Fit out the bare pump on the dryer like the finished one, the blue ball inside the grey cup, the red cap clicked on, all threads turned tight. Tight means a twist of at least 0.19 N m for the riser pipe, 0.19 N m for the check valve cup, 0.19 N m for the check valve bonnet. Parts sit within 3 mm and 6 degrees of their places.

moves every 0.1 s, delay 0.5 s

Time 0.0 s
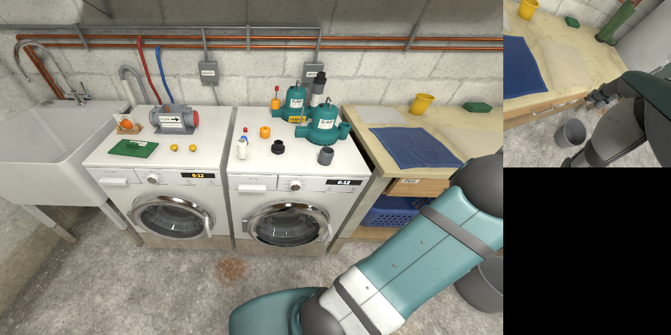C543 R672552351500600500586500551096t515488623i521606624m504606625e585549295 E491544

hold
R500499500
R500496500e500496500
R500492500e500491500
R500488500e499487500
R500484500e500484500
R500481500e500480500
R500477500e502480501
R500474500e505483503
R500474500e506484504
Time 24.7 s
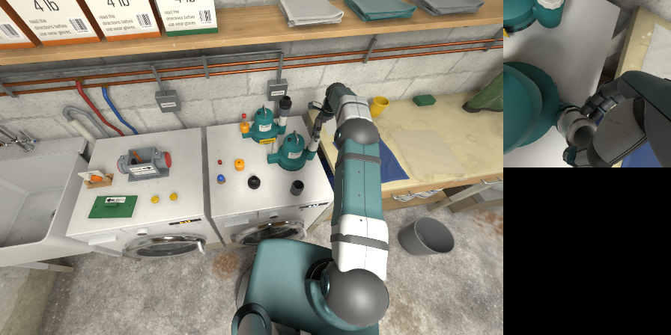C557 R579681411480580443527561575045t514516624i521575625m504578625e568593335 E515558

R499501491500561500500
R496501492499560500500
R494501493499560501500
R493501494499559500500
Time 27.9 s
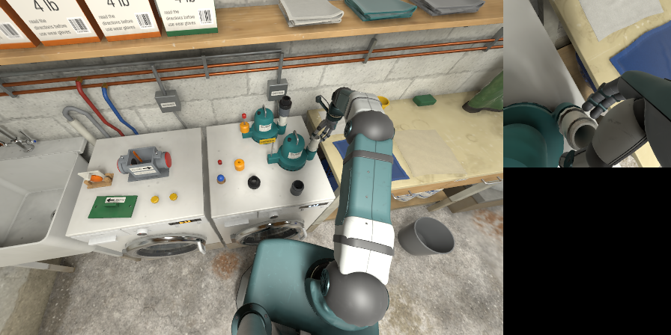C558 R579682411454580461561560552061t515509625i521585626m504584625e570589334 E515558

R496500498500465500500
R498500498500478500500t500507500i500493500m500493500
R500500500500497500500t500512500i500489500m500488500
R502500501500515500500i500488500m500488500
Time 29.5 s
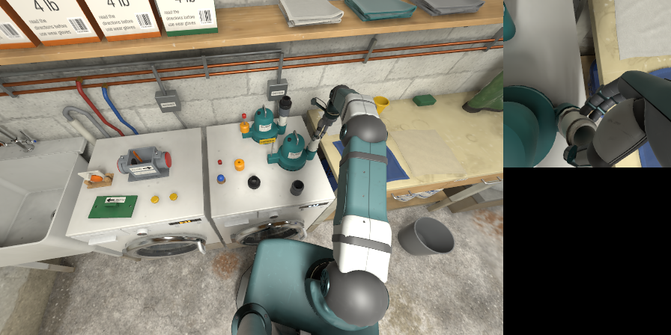C558 R579682411457580458558560555044t514517624i521574625m504577625e570589334 E515558

R494501492499560500500
R492501494499559500500
R491501495499554500500
R492501497500546500500t500511499i499494499m500495499
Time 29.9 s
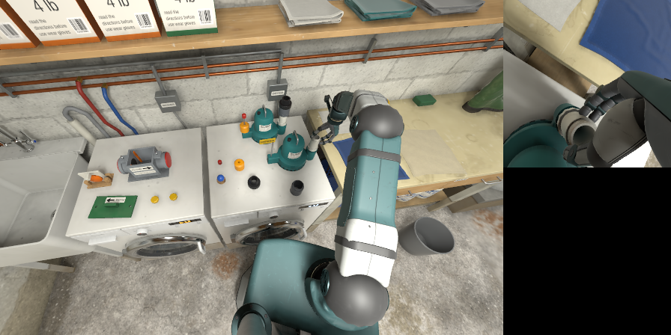C558 R580682409441580514578560483043t515517624i522574625m504577625e570576329 E515558

R493501499500535500500t500503500i500498500m500499500
R494501500500524500500t499499500i500501500m500502500
R496501501500512500500t499497500i500504500m500504500
Rt499495500i500507500m500506500
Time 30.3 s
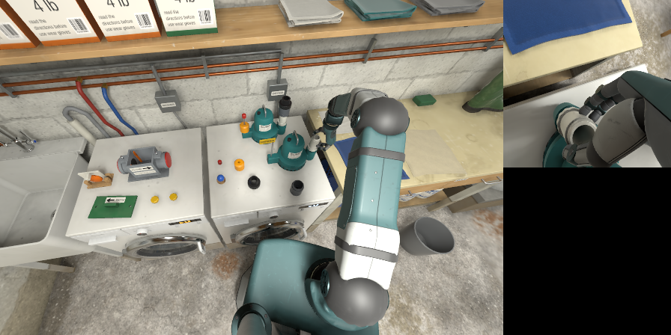C558 R580682408467580550544560434043t516517624i522574625m504577625e567572327 E515558

Rt499492500i499511500m500506500
Rt500494500i499510500
R500500500500500500500t500497500i499504500
R500500500500498500500m500501500
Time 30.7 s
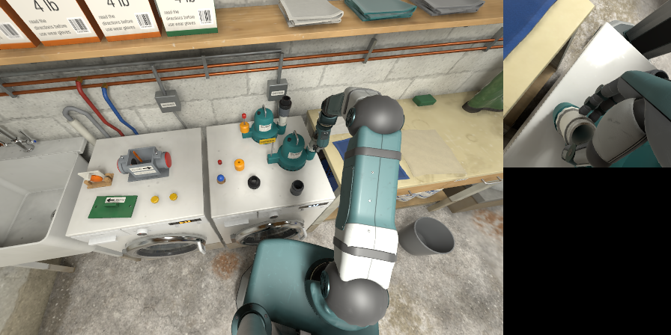C558 R579682407497580560504560420045t516516625i522575625m504577625e564571327 E515558

R501500500500491500500i500498500
R503500500500481500500
R505500501500469500500
R506500503500458500500
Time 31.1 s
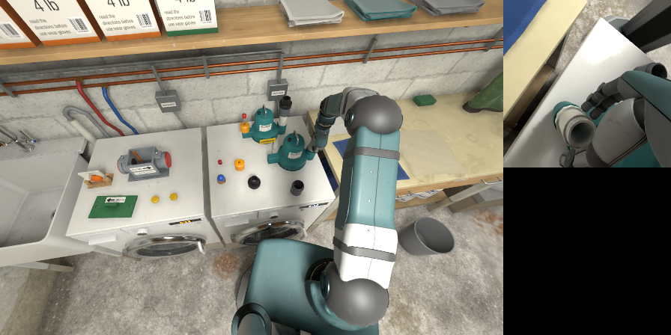C558 R579682408499580560501560420061t515509625i522585626m504584625e564571328 E515558

R506500504500448500500
R505500506500443500500
R504500507500441500500
R503500507500440500500
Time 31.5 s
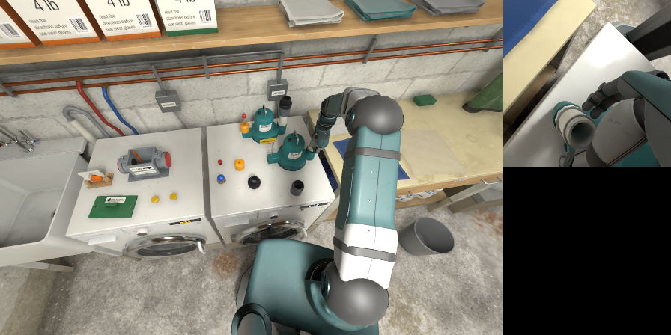C558 R579682408488580559516560422061t515508625i521585625m504584625e565571327 E515558

R501500508500439500500
R499500508500440500500
R497500508501440500500
R495500507501439500500
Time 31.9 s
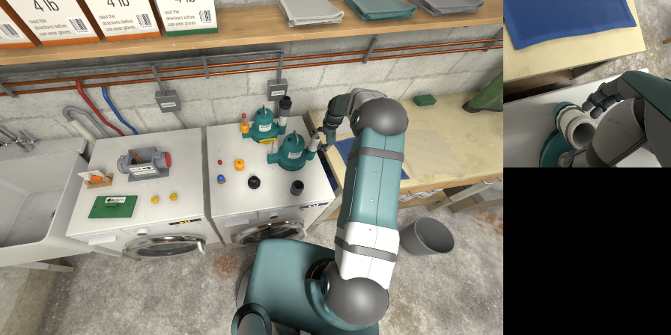C558 R580682409454580539561560448061t515508625i521585625m504584625e568574328 E515558

R494500505500440500500
R493500504500440500500
R493500503500440500500
R492500501500441500500
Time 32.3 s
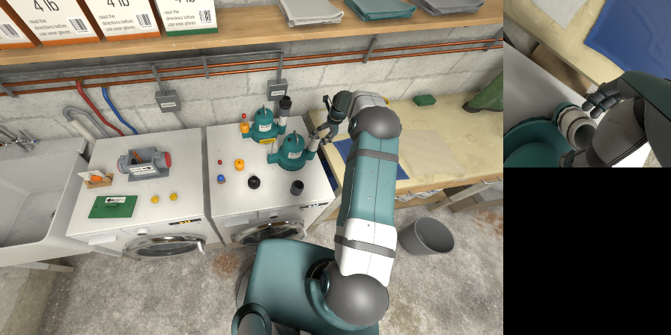C558 R580682410442580483577560521061t515508625i521585625m504584625e570584332 E515558

R493500499500447500500
R494500498500454500500
R496500498500465500500
R498500499500478500500t500506500i500493500m500493500
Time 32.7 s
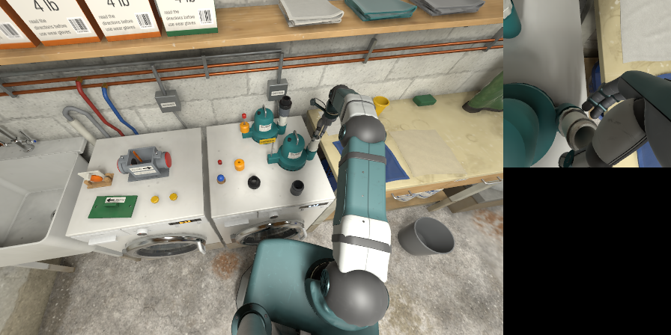C558 R579682411470580448540560569061t515508625i521585625m504584625e569592335 E515558

R500500500500497500500t500511500i500488500m500488500
R502500501500515500500t500511500i500488500m500488500
R505500501500531500500t500498500i500495500m500495500
R506500501500542500500t501500500m500499500
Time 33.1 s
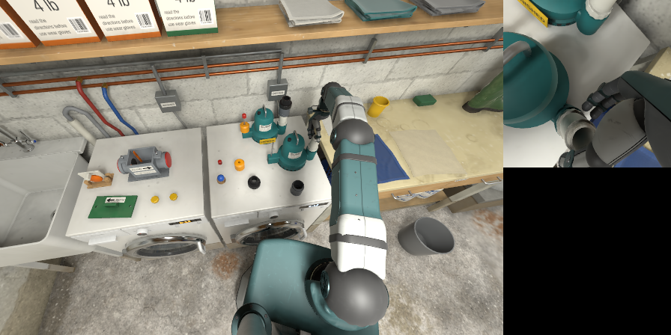C558 R578682410515580442480560577061t515508625i521585625m504584625e566595336 E515558

R507501500500551500500t501506499i500497499m500497499
R508500498500557500500
R509500497500560500500t500508499i500495499m500496499
R507500495500561500500m500494499
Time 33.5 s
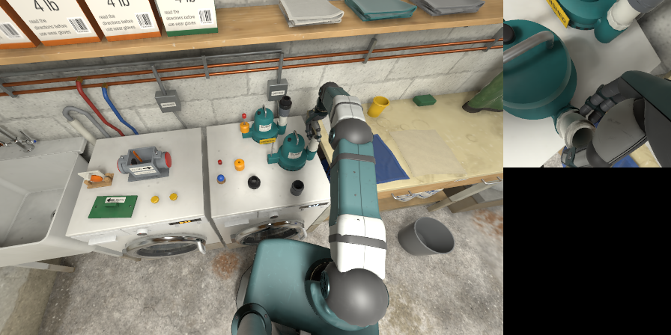C558 R578682411517580442478560577046t515514625i521574626m504575626e566595336 E515558

R506500493500561500500t501508499i499495499
R504500492499561500500t501509499i499494499m500493499
R502500491499561500500t501510499
R500500490499560500500t501511499i500493499m500492498
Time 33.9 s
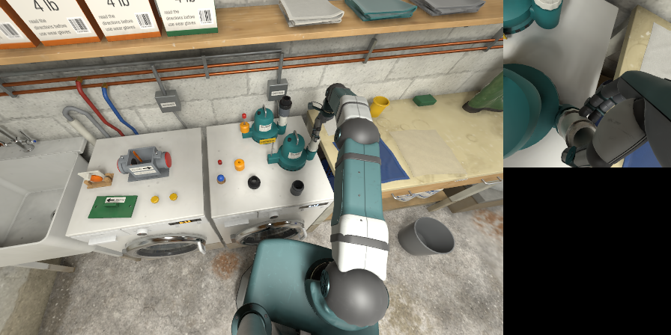C558 R579682411479580444528560575045t515515624i521573625m504576626e568593335 E515558

R497500490500560500500
R495501491499560500500t500512498i499491498m500491498
R493501492499560500500t500513498i499490498m500490498
R491501494499558500500
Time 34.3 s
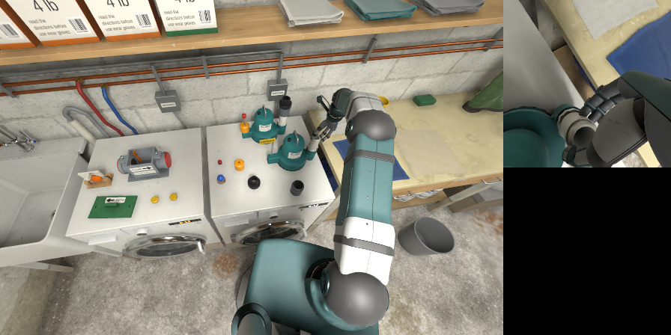C558 R580682410443580481576560526044t515516624i521572625m504576626e570583332 E515558

R490501495500554500500
R491500497500546500500t499510499i499493499m500493499
R492500499500535500500t499503500i500498500m500498500
R493500501500524500500t499499500i500502500m500502500
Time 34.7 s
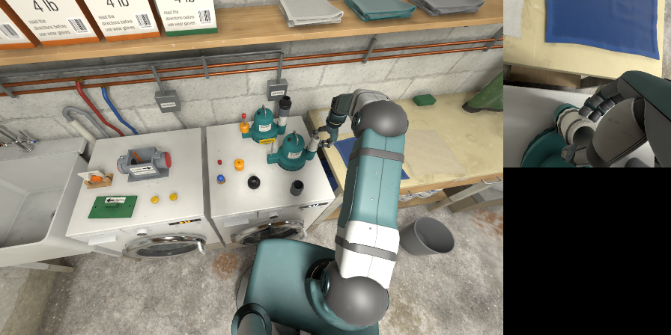C558 R581682409453580537563560451043t516516624i521572625m504576626e568573328 E515558

R495500501500512500500t499497500i500504500m500504500
Rt499495500i500506500m500506500
R498501501t498491500i499511500m500508500
Rt499495500i499511500
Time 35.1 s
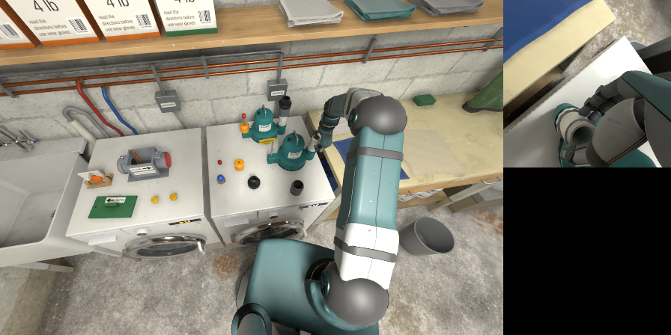C558 R580682407490580559514560421043t517516625i521572625m504576626e564571327 E515558

Rt499498500i499507500
Ri500501500
R501499500500495500500
R502500501500486500500i500498500
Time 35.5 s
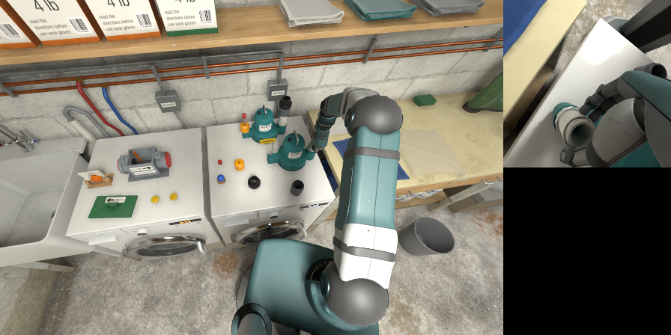C558 R579682407499580560501560420050t517513625i522577625m504579626e564571328 E515558

R504500501500475500500
R505500502500464500500
R506499503500453500500
R506500505500445500500
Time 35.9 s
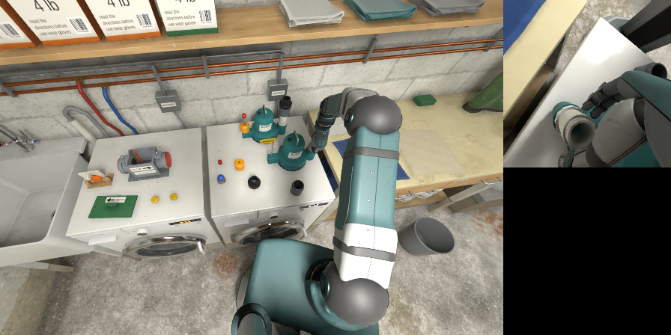C558 R579682407499580560502560420063t515508625i521586625m504585626e564572328 E515558

R505500506500441500500
R503501507500440500500
R502500508501439500500
R500500508500439500500
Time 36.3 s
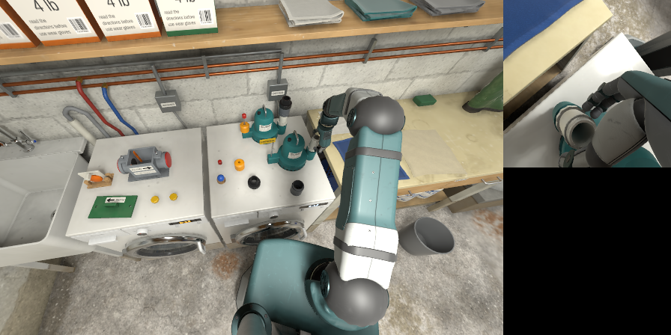C558 R580682408474580554534560428062t515508625i521585625m504585626e567572328 E515558

R498500508500440500500
R496500507500440500500
R495500506501440500500
R494500505501439500500
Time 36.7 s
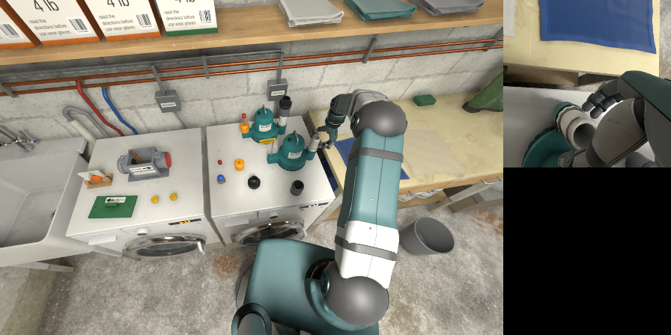C558 R580682409444580522574560470062t515508625i521585625m504585626e569576329 E515558

R493500503500440500500
R492500502500440500500
R492500500500443500500
R493500499500449500500
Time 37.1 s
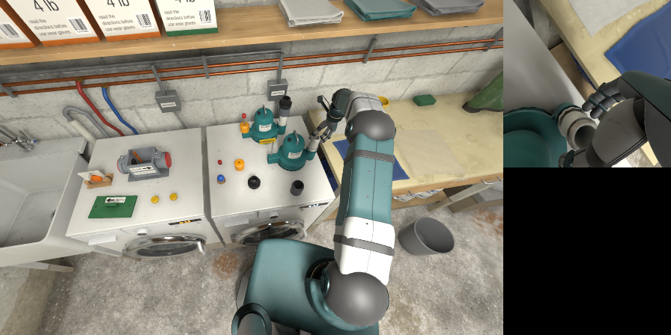C558 R579682410450580465566560545062t515508625i521585625m504585626e570588333 E515558

R495499498500460500500
R497500498500471500500i500499500m500498500
R499500499500488500500t500511500i500488500m500488500
R501500501500506500500
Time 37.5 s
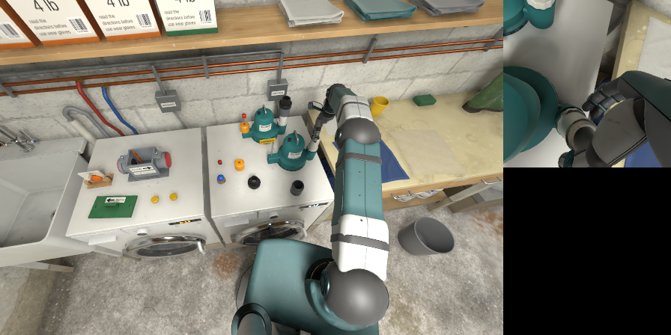C558 R578682411488580441516560578062t515508625i521585625m504585626e568595335 E515558

R504500501500523500500t500510500i500489500m500489500
R506500502500537500500t500497500
R507501501500548500500t501504499i500498499m500497498
R508501499500555500500t501511498i500495499m500495498
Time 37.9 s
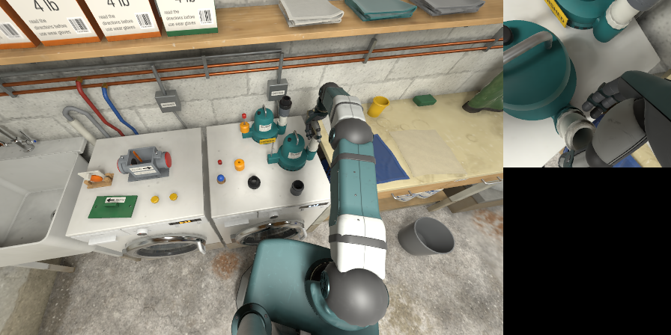C558 R577682410525580446466560573061t515508625i521584625m504584626e565595336 E515558

R508500497500559500500t501510499i500496499m500497498
R507500495500560500500t501510499i500495499m500494499
R506500494500560500500t501510499i500493499m501492499
R505501492499560500500t501511499
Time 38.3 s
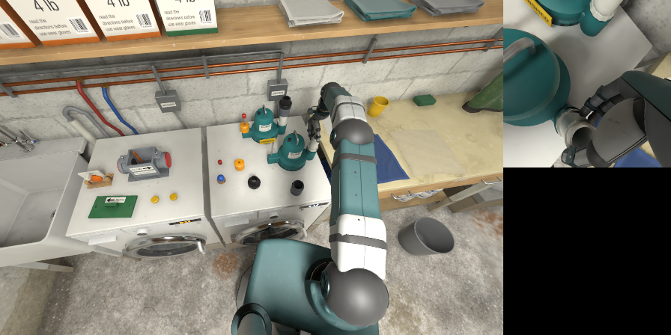C558 R578682411508580441490560579046t515513625i521573626m504575627e566596336 E515558

R503501491499560500500t501512499i499492499m500491498
R500501490499561500500
R498501490499560500500
R496501490499560500500
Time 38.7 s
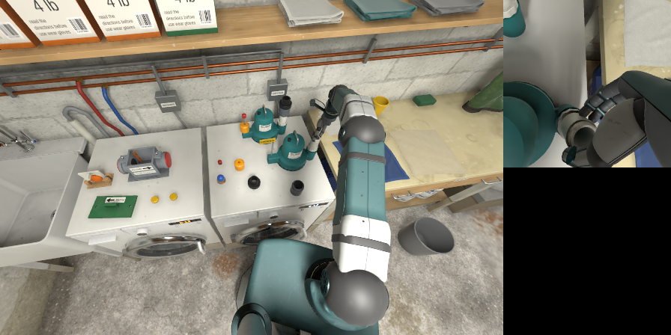C558 R579682411461580454552560561045t515515624i521573625m504576625e570590334 E515558

R493501491499560500500
R491501492499561500500
R490501494500557500500
R490501497500550500500t499511498
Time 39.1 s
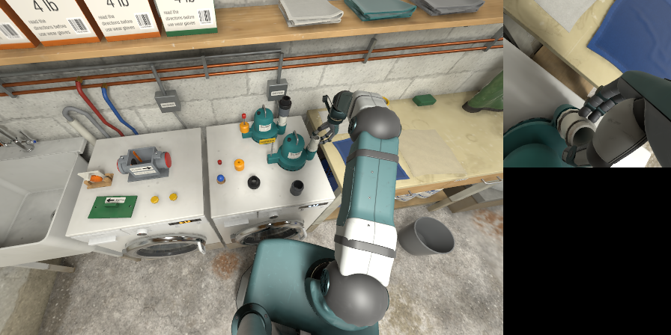C558 R580682410440580501580560500044t515515625i521572625m504576626e570580330 E515558

R491501499500540500500t499505499i500496499m500496499
R492501501500530500500t499500500i500501500m500501500
R494501501500518500500t499498500i500503500m500503500
Rt499496500i500504500m500505500
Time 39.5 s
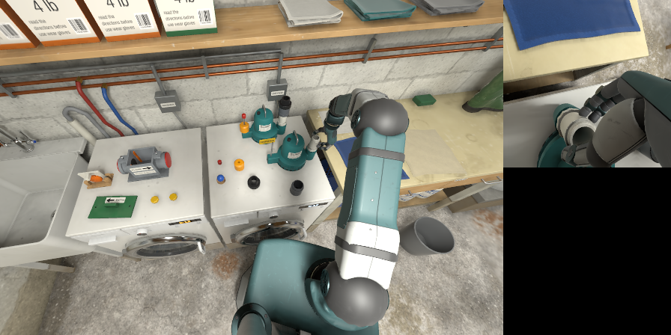C558 R580682408462580547551560438044t516516625i521572626m504576626e567573328 E515558

R498501502500501500500t499491500i499512500m500509500
Rt499494500i499512500m500507500
Rt499497500i499510500
Rt500501500i500502500m500501500
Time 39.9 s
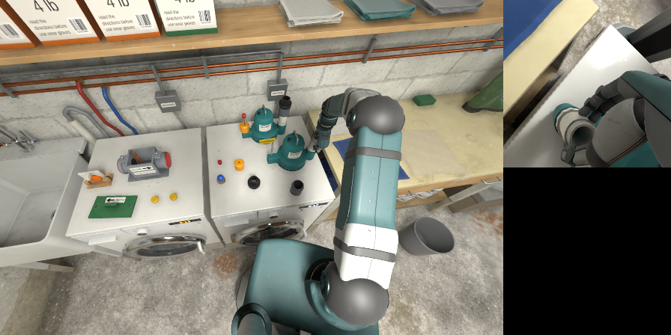C557 R580682407495580560506560420045t517515624i522573625m504576626e564571328 E515558

R500500499500494500500i500498500
R502500500500486500500
R504500501500475500500
R505500502500464500500
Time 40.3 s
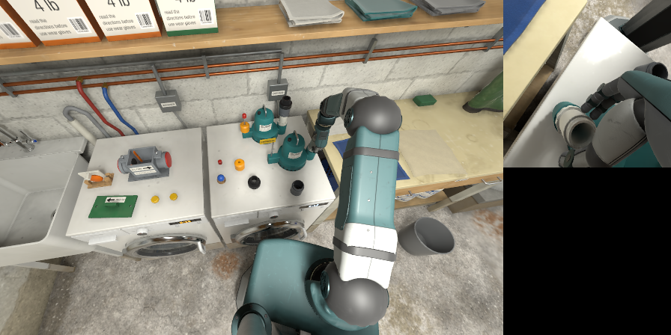C558 R579683408499580560501560420063t515507625i521586626m504585626e564572328 E515558

R506500503500453500500
R506499505500446500500
R505500506500441500500
R503500507500439500500
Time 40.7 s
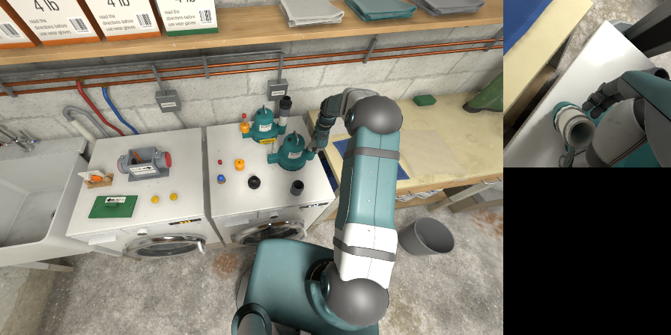C558 R579683408494580560508560421062t515509625i521586626m504585626e564572328 E515558

R502500508500439500500
R500500508500440500500
R498500508501440500500
R496500507501440500500
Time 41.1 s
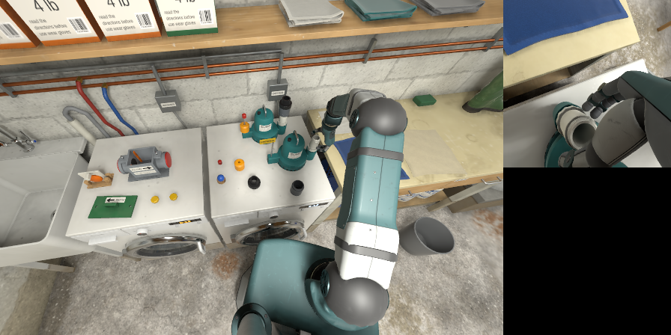C558 R580682408459580544554560441062t515509625i521585626m504585626e568573328 E515558

R495500506500439500500
R494500505500439500500
R492500504500440500500
R492500502500440500500
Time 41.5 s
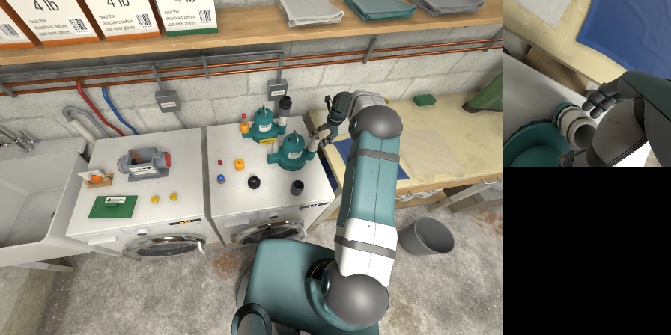C558 R580682410440580490579560512062t515509625i521585626m504585626e571583332 E515558

R493500500500443500500
R493500498500449500500
R495500498500460500500
R497500498500471500500m500499500
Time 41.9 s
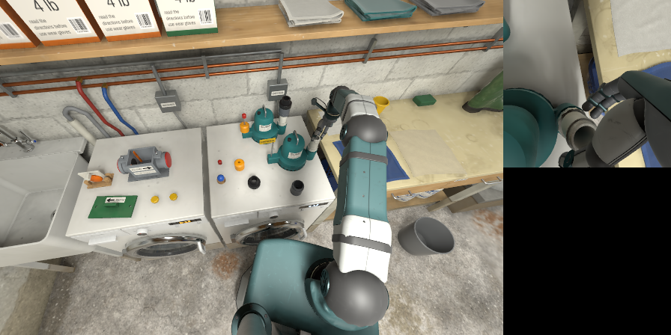C558 R579682411470580448540560569061t515509625i521585626m504585626e569593335 E515558

R499500499500488500500t500511500i500489500m500488500
R501500500500506500500
R504500501500523500500t500511500i500489500m500488500
R505500502500537500500t500497500i500494500
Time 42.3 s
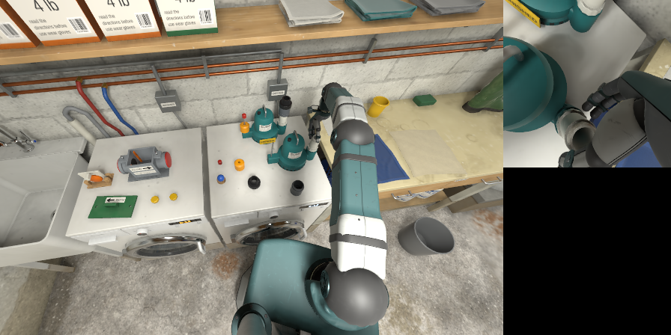C558 R578682410511580441486560578061t515509625i521585626m504585626e566596336 E515558

R506501502500547500500t501502499i500498499m501497498
R507501499500555500500t502509499i500496499m501496498
R509500497500559500500t501507499i500498499m500498499
R508500495500560500500t501507499m500496499
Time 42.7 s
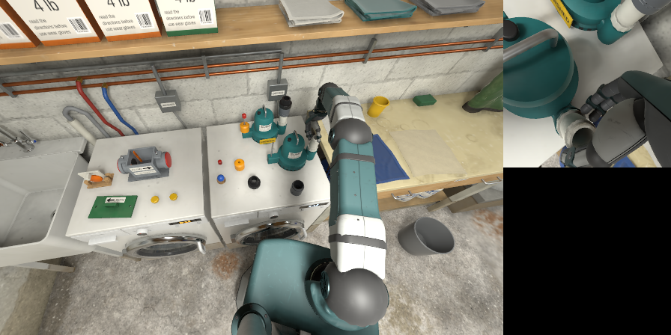C558 R577682410523580444470560574048t515514625i521577626m504576626e565595336 E515558

R507501494500560500500i500497499
R505501492500561500500t500507499i500496499m500494498
R503500491499560500500t500508499i500495499m500494499
R501500490499561500500t501509499
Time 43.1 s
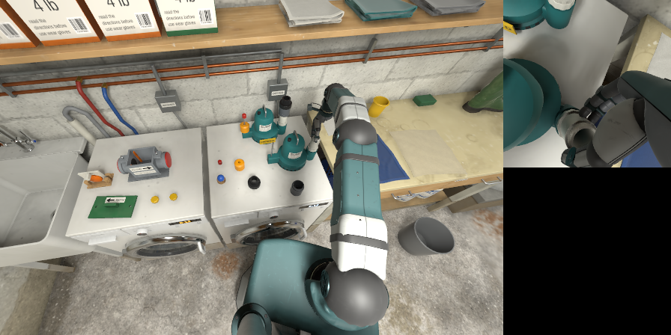C558 R578683411485580442521560577045t515514624i521572625m504575625e568594335 E515558

R499501490499561500500t501509499i499494499m500493499
R496501490499560500500t501510499m500492499
R494501491499560500500t500510499
R492501493500560500500i500493499
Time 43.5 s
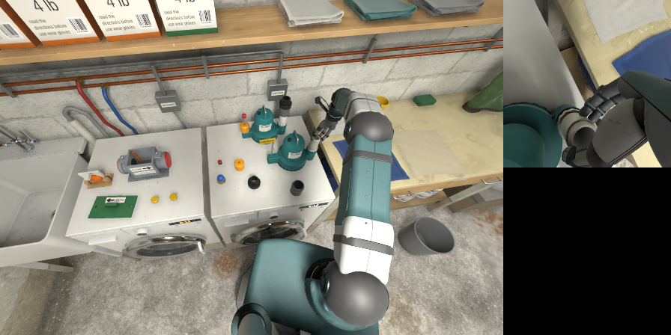C558 R580683410446580475573560534044t515515624i521572625m504576625e570585332 E515558

R491501494500556500500
R490501496499550500500
R491501499499540500500t499505499i500497499m500497499
R493500500500530500500t499500500i499501500m500501500
